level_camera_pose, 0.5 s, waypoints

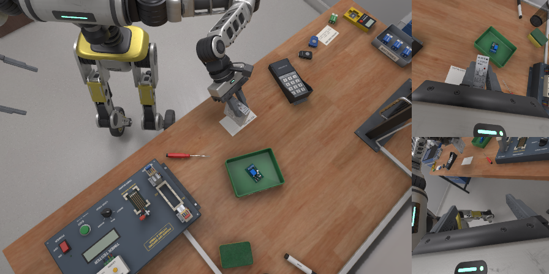R -453 632 368, 81 58 2, -24 36 -90, 110. L 143 703 361, 49 74 -46, -68 0 -73, 23. Camera 876, 5 93 36, 100 -5 0
R387658342581558502476536410110 L536676340549574454432500427023

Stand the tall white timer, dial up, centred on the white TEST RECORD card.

L543696351550574455433500425019
